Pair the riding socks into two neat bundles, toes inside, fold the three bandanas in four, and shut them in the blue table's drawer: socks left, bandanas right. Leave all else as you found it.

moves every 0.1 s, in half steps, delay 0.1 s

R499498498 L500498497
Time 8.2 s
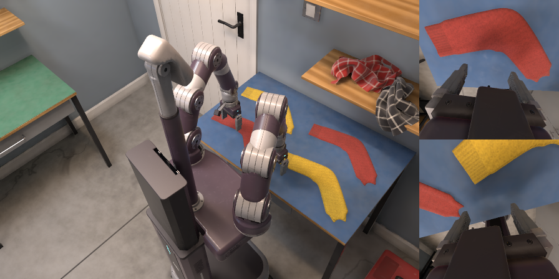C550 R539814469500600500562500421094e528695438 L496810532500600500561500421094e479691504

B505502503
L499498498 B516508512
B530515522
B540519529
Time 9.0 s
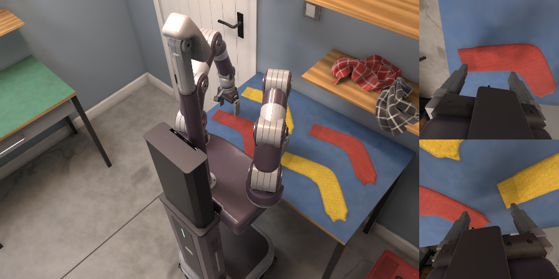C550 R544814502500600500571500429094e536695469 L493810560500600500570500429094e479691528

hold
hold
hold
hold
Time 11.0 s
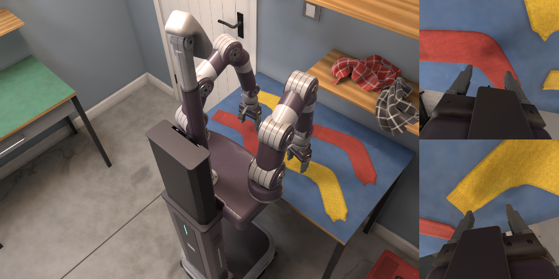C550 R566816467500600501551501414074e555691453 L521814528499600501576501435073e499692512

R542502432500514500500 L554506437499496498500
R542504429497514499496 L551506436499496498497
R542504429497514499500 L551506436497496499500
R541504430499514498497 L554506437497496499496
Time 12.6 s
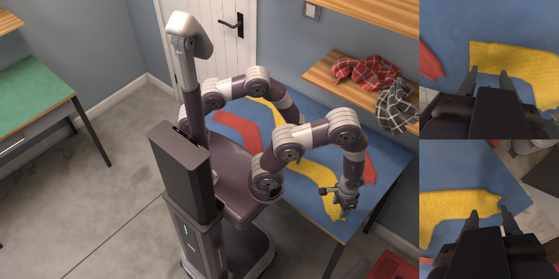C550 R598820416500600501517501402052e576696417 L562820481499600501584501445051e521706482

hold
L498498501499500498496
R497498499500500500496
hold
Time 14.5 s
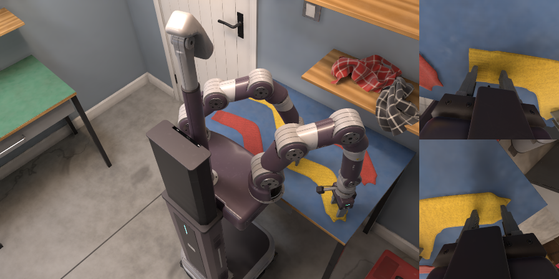C550 R598827422500600499512499401051e581702421 L561827485500600500584500446050e524711485

R496502500
L497500499
R498502501 L498504501
R500504500 L498504501
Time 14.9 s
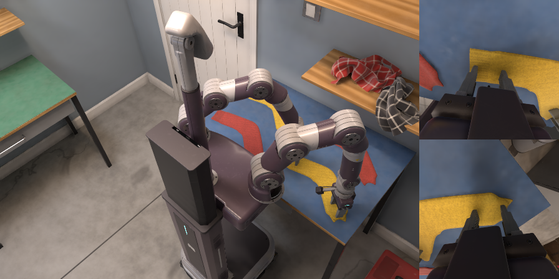C550 R597828422500600500512500401051e581703421 L561827485500600500584500446050e524711485

hold
R497502499 L497502499
L497502499
L498504501
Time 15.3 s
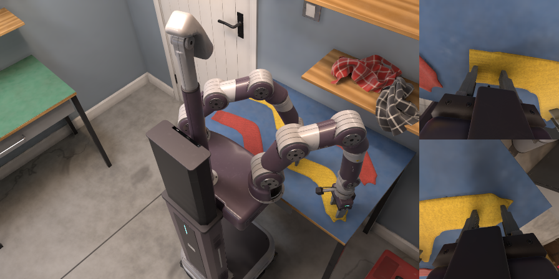C550 R597829422500600500512500401051e582703421 L561828485500600500584500446050e524711485

R498502501 L500504500
hold
L497500499
L498502501
hold
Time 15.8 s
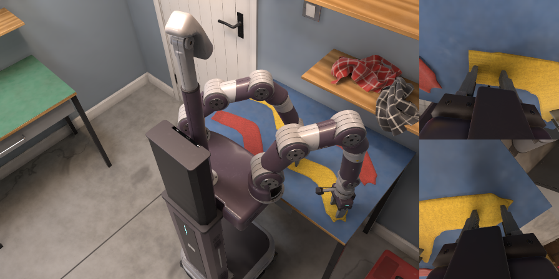C550 R597829422500600500512500401051e582703421 L561829485500600500584500446050e525712485

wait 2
L497502499
R497504499500500500490 L497502499500500500490
R497502499500500500490 L498502501500500500490
L498504501500500500490
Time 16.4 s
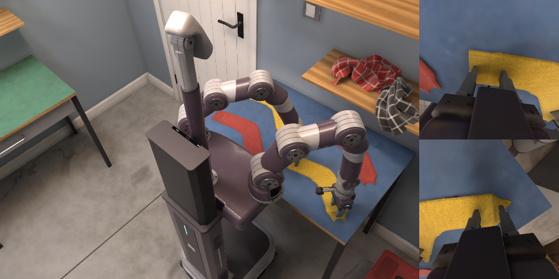C550 R597829422500600500512500401041e582703421 L561829485500600500584500446040e525712485

hold
R498502501500500500493 L497502499500500500493
hold
R497504499500500500492 L497504499500500500492
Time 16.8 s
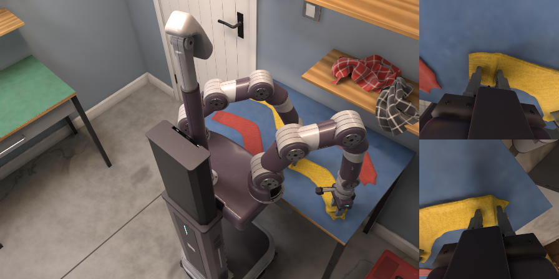C550 R597829422500600500512500401034e582703421 L561829485500600500584500446034e525712485

hold
R497502499500500500492 L498504501500500500493
hold
R497502499498500501493 L497502499500500500492
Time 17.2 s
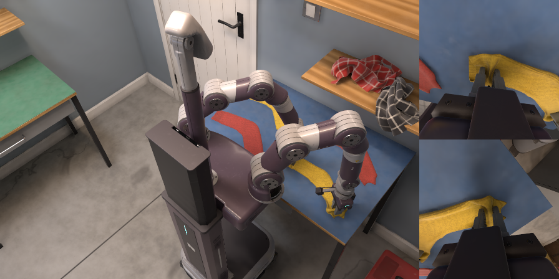C550 R597829422500600500512500401020e582703421 L561829485500600500584500446020e525712485

hold
R498504501500500500494 L497504502501500502495
hold
R497502499500500500495 L496504500500500500495
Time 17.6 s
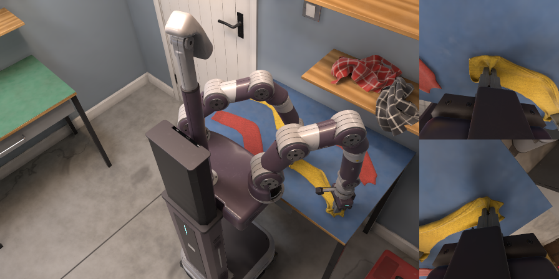C550 R597829422500600500512500401005e582703421 L561829485500600501584501446005e525712485

hold
hold
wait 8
R498500501 L497500499
R498486508 L507486492
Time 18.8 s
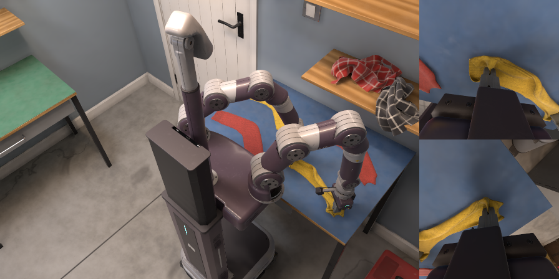C550 R597829422500600500512500401003e582703421 L561829485500600500584500446002e525712485

R498466517 L517468486
R494446526 L520448486500502500500
R488434535 L516436491
R479430540 L501432506
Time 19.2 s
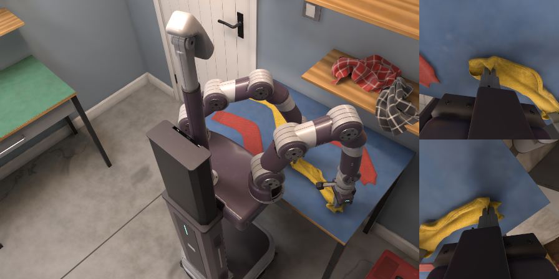C550 R597821426500600500512500401003e575695425 L565820483500600501583500445002e522707483

R471432542 L485434522
R464434546 L470434540
R457438550 L457438553
R455450554 L451450559
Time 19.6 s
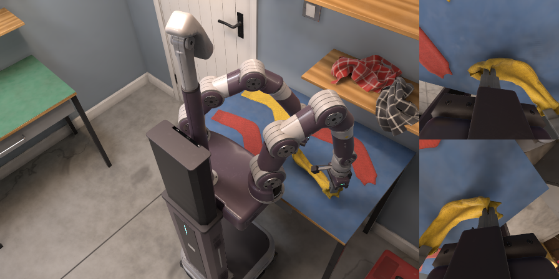C550 R591806436501600499512499401003e560684429 L561806489500600500583500445002e513696488

R453464555 L452464560
R454478557500500500500 L455478563
R455488558501500497500 L455490563503500501500
R454494561 L454494564504500500500
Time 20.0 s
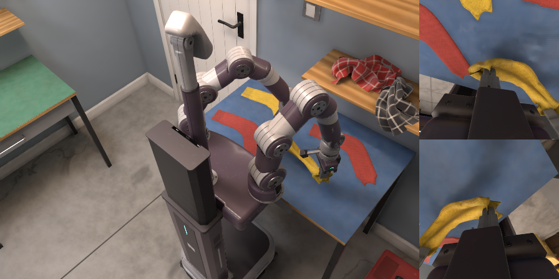C550 R582800448502600499512498401003e551680434 L552799502500600500584500445002e505690494

R453494566503500498500 L453494566505500497500
R452494569503500498500 L452494569
R450494570502500496500 L450496573504500500500
R451496572 L452496574506500499500
